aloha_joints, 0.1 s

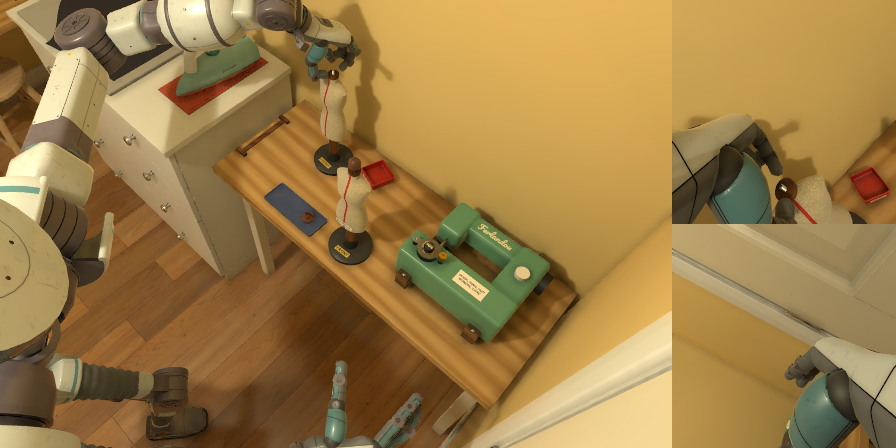R joints 27 17 -9 136 19 -31 95, 641 -82 1022, 50 86 12, 86 -50 1, 119, tips 21 -14 152, 30 130 154, 6 130 155. L joints 147 92 -102 105 -111 75 -141, 637 659 1090, 2 1 -100, -90 -43 -2, 19, tips 24 -31 133, 25 -85 135, 8 -55 89. Torso joints 394. Base. Camera 544 -291 1930, 6 52 -85, 99 -10 0
[2.571, 1.613, -1.777, 1.839, -1.932, 1.307, -2.456, 0.16, 0.024, -0.031, 0.133, 0.025, -0.085, 0.135, 0.008, -0.055, 0.089, 0.464, 0.300, -0.160, 2.368, 0.327, -0.546, 1.663, 1.00, 0.021, -0.014, 0.152, 0.030, 0.130, 0.154, 0.006, 0.130, 0.155, 0.394, 0.000, 0.000, 0.000]

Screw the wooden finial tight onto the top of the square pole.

[2.571, 1.613, -1.776, 1.839, -1.932, 1.307, -2.456, 0.16, 0.024, -0.031, 0.133, 0.025, -0.085, 0.135, 0.008, -0.054, 0.093, 0.464, 0.300, -0.160, 2.368, 0.327, -0.546, 1.663, 1.00, 0.021, -0.014, 0.152, 0.030, 0.130, 0.154, 0.006, 0.130, 0.155, 0.394, 0.000, 0.000, 0.000]
